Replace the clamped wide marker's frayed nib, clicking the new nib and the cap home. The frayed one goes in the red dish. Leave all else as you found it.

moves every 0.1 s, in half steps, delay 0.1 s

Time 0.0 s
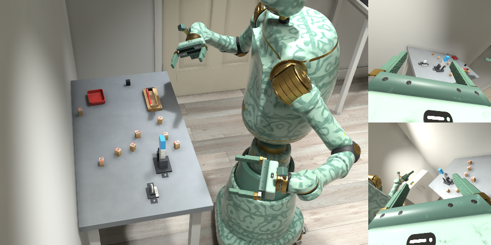C541 R511735609479507403412542522110e576765696 L546745475403506524522481596110e648756513

hold
B502503505
B506510518
B510519536
B514527551
B517533561
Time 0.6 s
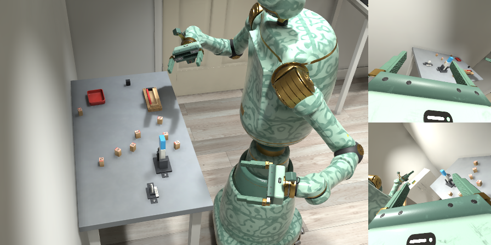C541 R506735593488507401410542514110e563765685 L554744462401506514513481597110e651756510

B519536565
B518535563
B516531556
B513524544
B508514527
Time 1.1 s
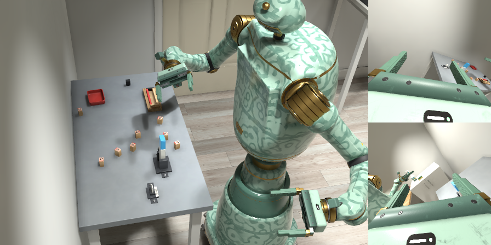C541 R501735554509508401409542495110e539765660 L574745436400506494493480598110e659756504

hold
hold
hold
hold
hold
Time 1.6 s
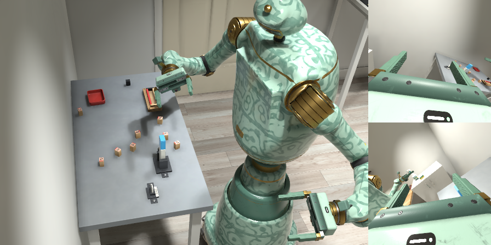C541 R501735550512507401410542493110e534765653 L577745434401506491490481598110e661756503

hold
hold
R496502504504504498460 L492502510502504498460
R492506506508508498460 L479508519506510494460
R484510513516514495460 L461516537512516488460
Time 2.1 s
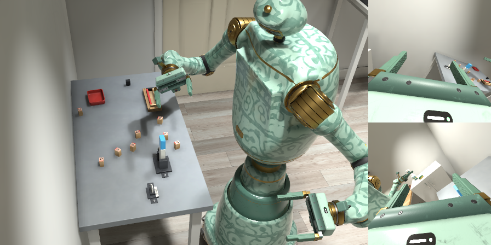C541 R500736550509510401410543497110e534764655 L575745436400508495493479597080e662756502

R477514519522518493500 L446522550515522485476
R473518523526522493500 L434524562515526481500
R473520523526522493460 L430526566515526479500
R473518523526522491470 L428528569513526476500
R473518523526524491500 L425530571511526476500
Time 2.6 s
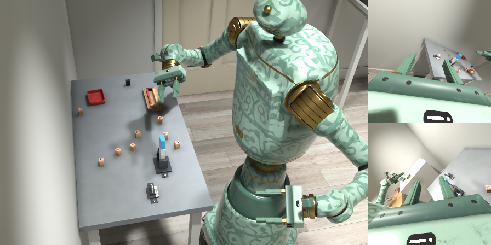C541 R493740556493530405414547521040e532759661 L559751450404523516508467594070e663753492

R473518525528524493500 L423530571507524476500
R475520525528522493500 L424530569505522476500e459500411
R473518527526522493500 L423528571501520476500e445502410
R473518527526522491500 L423524571497516476500e431502408
R475518527526524491500 L425520573495512476500e417502409
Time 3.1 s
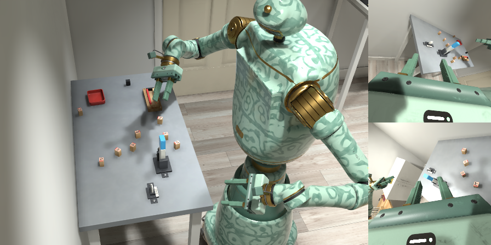C541 R485745563476556421427543553040e523749665 L536760472419544538520459589056e651752464

R475518527528524493500 L427518575493510476500e401504416
R475516529528522493500 L431512578491508478500e382508430
R475516529526522491500 L435508580489504478500e366514445
R477518529526522491500 L437502580487500476500e349520465
R477516529526522493500 L439496580485498475500e334518486
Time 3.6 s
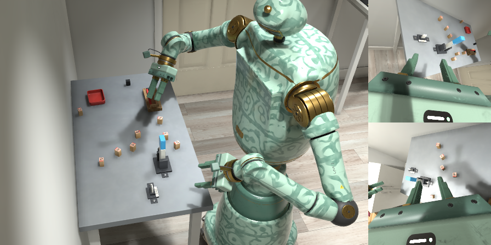C541 R478750571466576445445531577040e514741664 L518763494433564538516463592056e617755448

R481512525522520493500 L449492570485496479500e348510503
R485510521520518495500 L460488565487494482500e360478493
R487508520518516495500 L466486559489494484500e365430469
R485510519518514495500e476468493 L468486555487492484500e361398467
R485510519518514495500e476464495 L470488553487490482500e366398491
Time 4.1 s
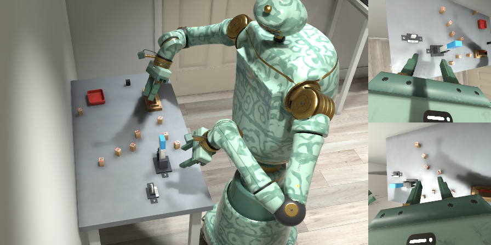C541 R474754577463587466460518590040e507734661 L506761511444579524505474596056e578744444

R485508521518516495500e478464493 L470486555487490482500e371412521
R485510523520518493500e476464489 L470484563483486479500e368422549
R483510525522518493500e474462487 L468482569481484477500e367414575
R485508521518516495500e480468489 L465482571481480477500e383408588
R491506516512510496500e488478492 L468482563483480479500e409412591
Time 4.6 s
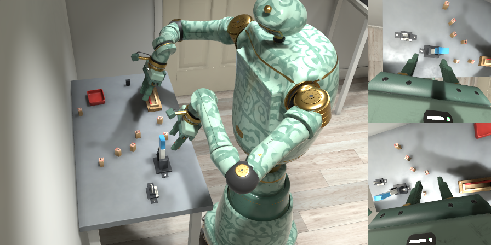C541 R469756583464593487474504597040e502726659 L498758526457590505489489599056e550725454

R498502508506504498500e494488496 L480484545487486486500e441436570
R502498502502502500500 L491490526492490492500e468462543
L496494512498494496500e485478521
L498496506500498498500e494486510
Le498492504
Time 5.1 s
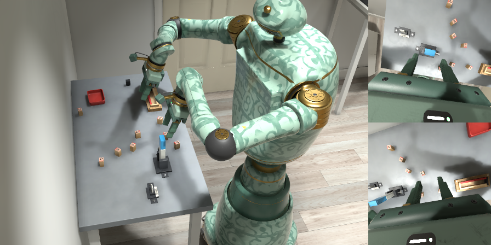C541 R469757584465593492478500598040e500723658 L494756535466594492477500597056e535709470

L500500502
R500500500
hold
hold
L498508500
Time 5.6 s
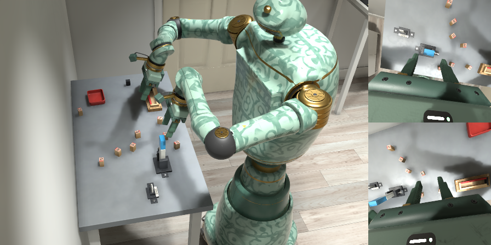C541 R469757584465593492478500598040e500723658 L494756535466594492478500597056e534709470

L494518498e500500502
L490532496
L486540496e500504500
L484544493e500500500
L484542495e500500502
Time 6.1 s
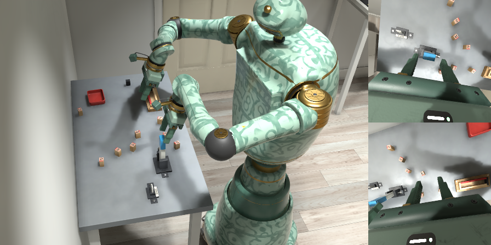C541 R469757584465593492478500598040e500723658 L490765534466594492478500597056e535710470

L488536496e500504502
L492526498e500504500
L496512498
L500502500
hold
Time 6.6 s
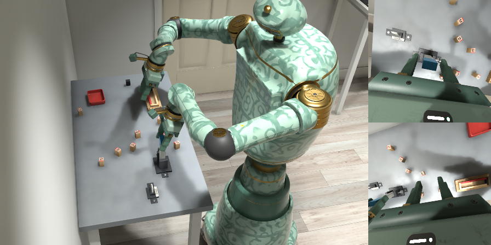C541 R469757584465593492478500598040e500723658 L488771533466594493478500597056e534710471

L502498500500500500460
L500500500500500500460
L500500500500502500460
hold
L500500500500500500500
hold
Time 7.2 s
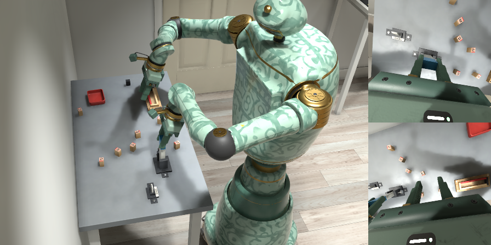C541 R469757584465593492478500598040e500723658 L488771533466594492478500598031e534710471

hold
L500486500
L500470500
L500436500
R504498498 L502420494
R509500484e492496492 L511426474
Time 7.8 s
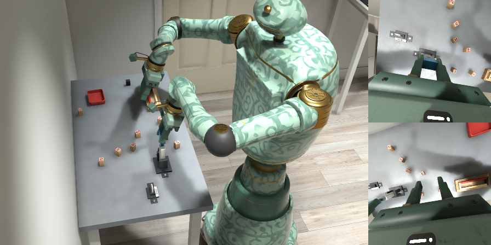C541 R469757584465593492478500598040e500723658 L488759533466594493478500598031e534703470

R517500467e481486475 L518444449
R530500439e468478451 L525470423
R543502415e459470426 L531494409
R547502404e455462410 L533504403500500500500
R549500404e461462403 L533506405
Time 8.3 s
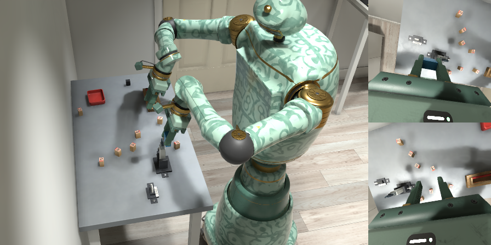C541 R476757569464593492478500598040e494718647 L494752515466594493478500598031e543699456

R549500404e470460395 L533506405
R549500404e480458391 L533504407
R549502406500500498500e488454392 L533504405
R545502412e498456398 L533504405
R534500431e503464422 L533504405
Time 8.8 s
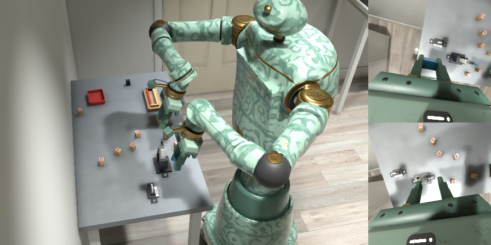C541 R489758543465593493478499598040e486706619 L503754490466594493478500598031e564700438

R524498455498500500500e506474448 L531504405
R513498480e503486478 L531504411
L529502419
L522502439
R500500500 L513500460
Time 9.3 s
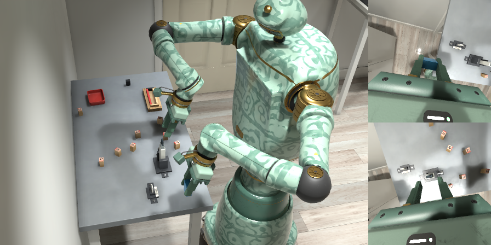C541 R493758535465593492479500598040e487700606 L511755465466594493478499598031e587701428

L507500482
hold
L500498500
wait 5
L502498502
hold
hold
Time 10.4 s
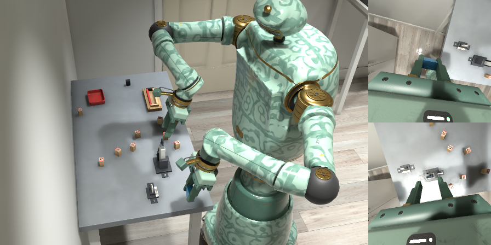C541 R493758534465593492478500598040e487701606 L512755462466594493478500598031e592702427

hold
R496512500
R492526498
R488538496
R488542496e500518498
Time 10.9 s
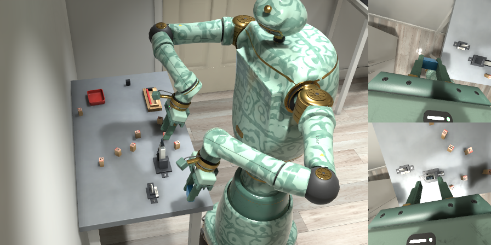C541 R491763534465593492478500598040e487704606 L512755462466594493478500598031e592702427

R490540498500498500500e500508498
R490532498e500504500
R496516498e500506500
R500504500
hold
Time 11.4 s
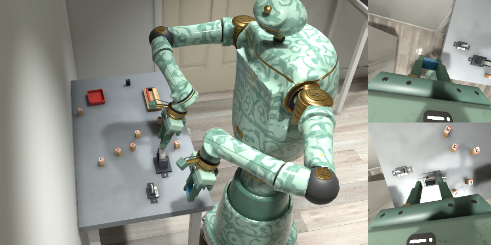C541 R489770533465593492477500597040e487706606 L512755462466594493478500598031e592702427

R500498500500500500460
hold
hold
hold
hold
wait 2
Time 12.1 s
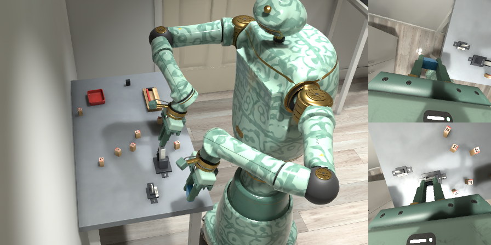C541 R489770533465593492478500597017e487706606 L512755462466594493478500598031e592702427

hold
R502488500
R502476500
R502466502
R498466506
R479476525500502502500
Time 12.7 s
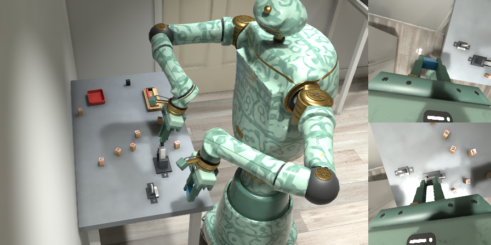C541 R489765533465593492478500597017e487703606 L512755462466594493478500598031e592702427

R458488549500506504500
R444502568500508504500
R435512578500506504500
R431516584500506506500
R433516584500508506500
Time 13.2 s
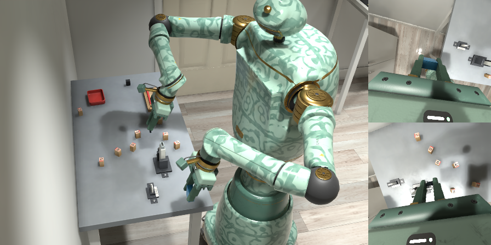C541 R476764549462592493482500598017e486701621 L512755462466594493478500598031e592702427

R433516582500508506500
R433514580500508506500
R431512582500508506500
R431512582500508506500
R433508582500508506500
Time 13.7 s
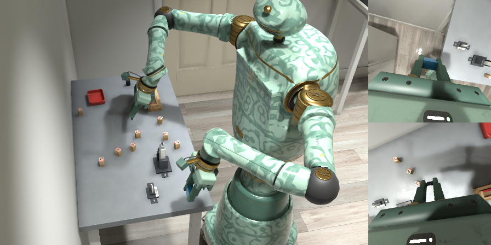C541 R457768572457590496489499599017e490704643 L512755462466594493478500598031e592702427

R431506582500508506500
R431506584500508506500
R433508582500508506500e521500539
R433512580500508506500
R431516582500508506500
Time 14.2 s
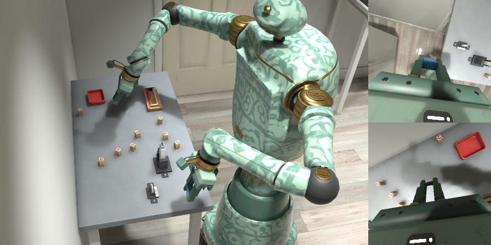C541 R438771594452588499497499600017e496706657 L512755462466594493478500598031e592702427

R433520582500508506500
R433520582500508506500
R433520580498508508500
R433520580498508508500
R435520578500508506500
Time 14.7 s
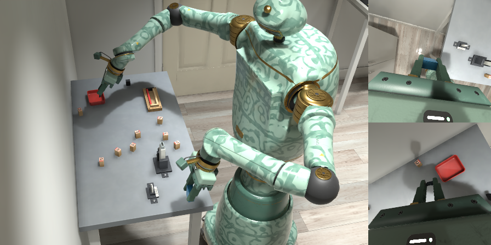C541 R420777617448585502504500600017e500709662 L512755462466594493478500598031e592702427

R437518572500506506500
R454514554500504504500
R471508535500504504500
R488502514
hold
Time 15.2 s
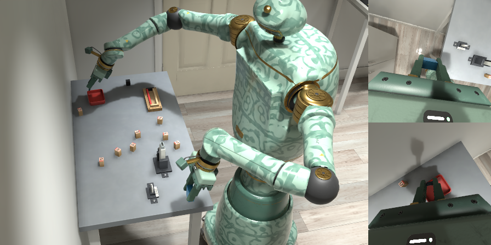C541 R407781632445583505509500600017e499713661 L512755462466594493478500598031e592702427

R500498498
hold
R502502500
R504512500e498498498
R506526502
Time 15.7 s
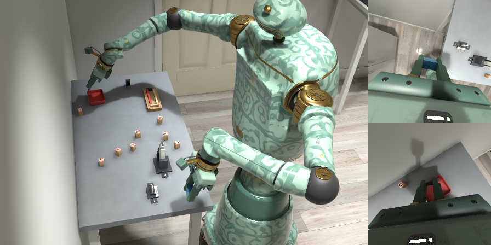C541 R408782632445583505509500600017e499713660 L512755462466594493478500598031e592702427

R510538504500502500500
R512548506
R510542506
R508532504500500500518
R506516502
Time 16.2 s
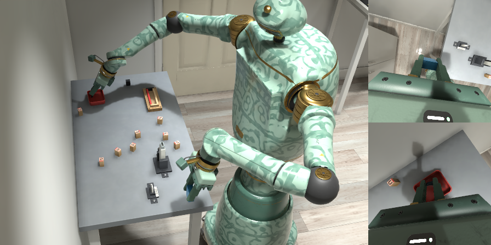C541 R410793633445583505510500600023e500717660 L512755462466594493478500598031e592702427

hold
hold
hold
hold
hold
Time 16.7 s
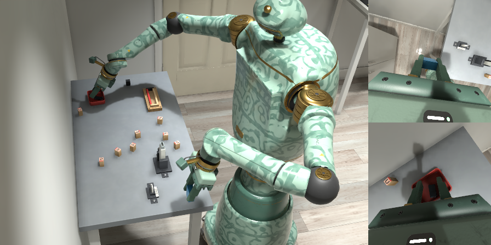C541 R410793633445583505510500600035e500718660 L512755462466594493478500598031e592702427

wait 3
R500480500
R502462496500500500505
R515444479
R528436457500498498500
R540442433500496496500
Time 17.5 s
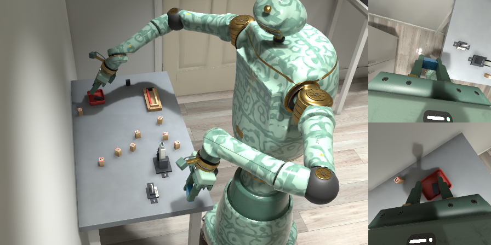C541 R412784630445583505510500600040e501714662 L512755462466594493478500598031e592702427

R549454416500494494500
R553464408500492494500
R557468404500492494500e483478477
R557474404500494494500
R555478404500494494500
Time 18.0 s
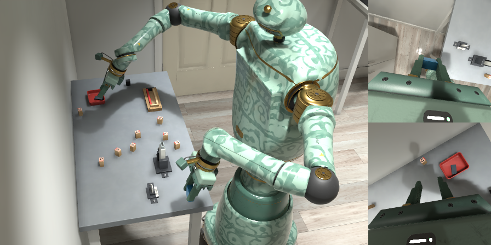C541 R425773607448586502504500600040e499708661 L512755462466594493478500598031e592702427

R555484404500492494500
R557486404500492496500
R557492404500494496500
R557494402500494494500
R557498402500492494500e474492431
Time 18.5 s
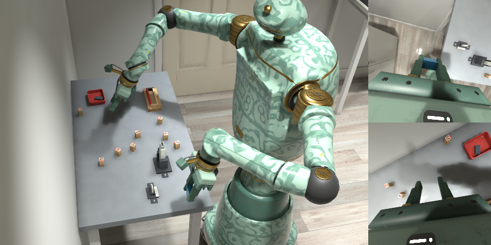C541 R442769578452588499497499600040e491706645 L512755462466594493478500598031e592701427

R557500404500492496500
R557500404500494496500
R557498402500494494500
R557500404500492494500
R557500404500492496500
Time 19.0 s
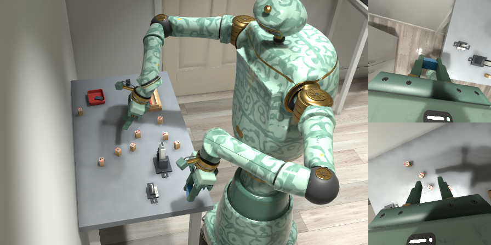C541 R456769554456590497491499600040e487705629 L512755462466594493478500598031e592702427

R555500406500494496500
R557500404500494494500
R557500402500492494500
R557502402500492496500
R555514406498492496500
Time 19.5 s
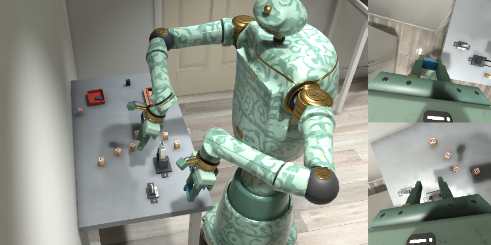C541 R471770527460592495485499599040e487706604 L512755462466594493478500598031e592702427

R553526410498494496500
R549540416500494496500
R545548424500492496500
R534540443
R521526467
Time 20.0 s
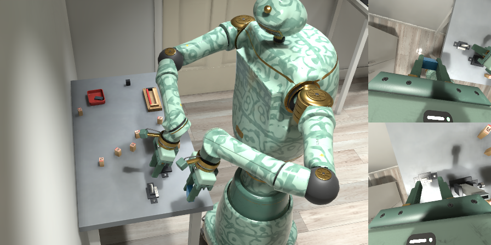C541 R485780503465593493479499598040e498714578 L512755462466594493478500598031e592702427

R509512484498498500500
R502504494
hold
hold
hold
hold
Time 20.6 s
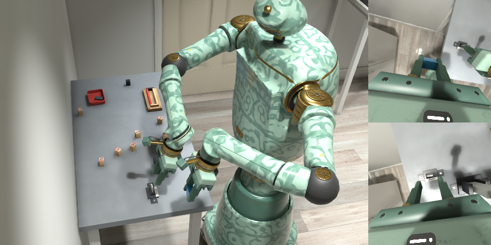C541 R486782501465593492478500597040e500715576 L512755462466594493478500598031e592702427

R496512500
R492526500
R488536498
R484542497
R486538498
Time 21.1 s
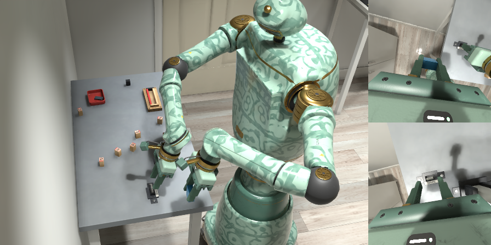C541 R483789500465593492478500598040e501720575 L512755462466594493478500598031e592702427

R488530498
R494516500
hold
hold
R500498500500500500492
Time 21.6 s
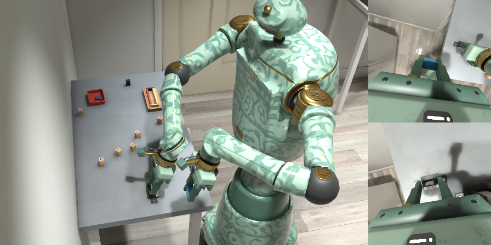C541 R482794500465593492478500597040e503723574 L512755462466594493478500598031e592702427

hold
R500498500500500500492
hold
R500500500500500500492
hold
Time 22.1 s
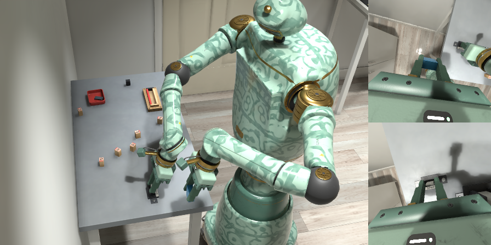C541 R481793500465593492478500597018e503723574 L512755462466594493478500598031e592702427

R502500502500500500492
hold
hold
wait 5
R500486502
R500468504
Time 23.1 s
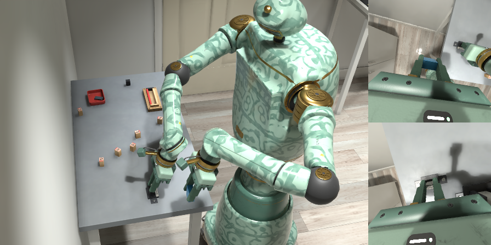C541 R482793500465593492478500597018e502722574 L512755462466594493478500598031e592702427

R504448512
R507434522
R509420536
R510412546
R512412554
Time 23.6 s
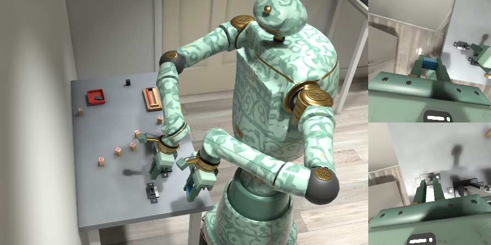C541 R483776506464593492478500597018e495710583 L512755462466594493478500598031e592702427

R516420563
R519450577
R521476593
R519492589
R517498575
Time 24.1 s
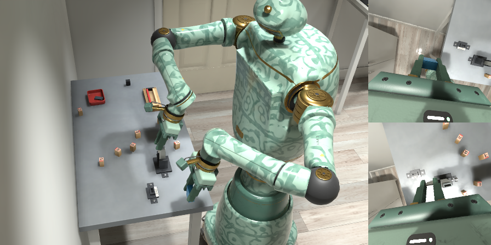C541 R487762523465593491478501597018e489701598 L512755462466594493478500598031e592702427

R510508544
R506518514
R502514502
hold
hold
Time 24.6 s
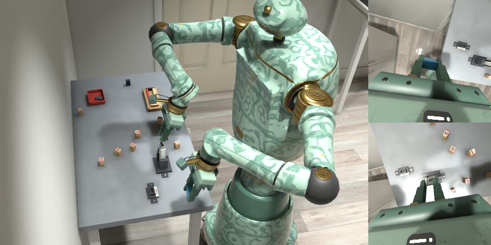C541 R489765533465593492478500598018e487702606 L512755462466594493478500598031e592702427

R502500500
hold
hold
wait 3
R500504500
R500508500
